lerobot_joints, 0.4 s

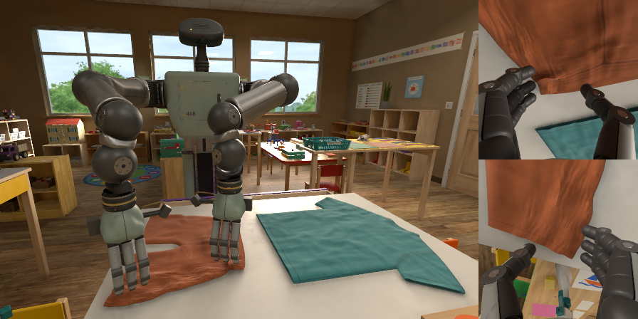R joints 92 16 -112 52 -74 14 105, 670 -191 827, 0 -1 -100, 92 39 -1, 66, tips 0 -43 145, 23 41 147, 0 41 147, -23 41 147. L joints 92 3 -111 60 -73 12 126, 619 34 825, -1 0 -100, -93 38 1, 65, tips 0 42 145, 23 -41 147, 0 -41 147, -23 -41 147. Torso joints 693. Base. Camera 1131 -38 1167, -96 18 -23, 18 98 0
{"right_j1.pos": 91.9, "right_j2.pos": 15.7, "right_j3.pos": -112.0, "right_j4.pos": 52.4, "right_j5.pos": -74.0, "right_j6.pos": 14.0, "right_j7.pos": 105.4, "right_grip.pos": 53, "right_thumb_x.pos": 0.0, "right_thumb_y.pos": -42.8, "right_thumb_z.pos": 145.1, "right_index_x.pos": 23.0, "right_index_y.pos": 41.1, "right_index_z.pos": 146.7, "right_middle_x.pos": 0.0, "right_middle_y.pos": 41.3, "right_middle_z.pos": 146.7, "right_ring_x.pos": -23.0, "right_ring_y.pos": 41.1, "right_ring_z.pos": 146.5, "left_j1.pos": 92.2, "left_j2.pos": 3.5, "left_j3.pos": -110.7, "left_j4.pos": 60.1, "left_j5.pos": -73.2, "left_j6.pos": 12.0, "left_j7.pos": 125.7, "left_grip.pos": 52, "left_thumb_x.pos": 0.0, "left_thumb_y.pos": 42.4, "left_thumb_z.pos": 145.0, "left_index_x.pos": 23.0, "left_index_y.pos": -40.9, "left_index_z.pos": 146.9, "left_middle_x.pos": 0.0, "left_middle_y.pos": -40.8, "left_middle_z.pos": 146.9, "left_ring_x.pos": -23.0, "left_ring_y.pos": -40.9, "left_ring_z.pos": 147.2, "t1.pos": 693.0, "forward.pos": 0.0, "left.pos": 0.0, "turn_left.pos": 0.0}

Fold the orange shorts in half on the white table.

{"right_j1.pos": 92.2, "right_j2.pos": 17.1, "right_j3.pos": -112.6, "right_j4.pos": 55.6, "right_j5.pos": -73.1, "right_j6.pos": 13.8, "right_j7.pos": 122.6, "right_grip.pos": 53, "right_thumb_x.pos": 0.0, "right_thumb_y.pos": -43.8, "right_thumb_z.pos": 144.6, "right_index_x.pos": 23.0, "right_index_y.pos": 40.7, "right_index_z.pos": 146.1, "right_middle_x.pos": 0.0, "right_middle_y.pos": 41.9, "right_middle_z.pos": 146.7, "right_ring_x.pos": -23.0, "right_ring_y.pos": 41.2, "right_ring_z.pos": 146.3, "left_j1.pos": 92.2, "left_j2.pos": 4.3, "left_j3.pos": -110.7, "left_j4.pos": 62.2, "left_j5.pos": -72.9, "left_j6.pos": 11.3, "left_j7.pos": 142.1, "left_grip.pos": 52, "left_thumb_x.pos": 0.0, "left_thumb_y.pos": 42.9, "left_thumb_z.pos": 145.0, "left_index_x.pos": 23.0, "left_index_y.pos": -41.3, "left_index_z.pos": 146.9, "left_middle_x.pos": 0.0, "left_middle_y.pos": -40.8, "left_middle_z.pos": 147.0, "left_ring_x.pos": -23.0, "left_ring_y.pos": -41.2, "left_ring_z.pos": 147.2, "t1.pos": 694.5, "forward.pos": -0.1, "left.pos": 0.0, "turn_left.pos": 0.0}
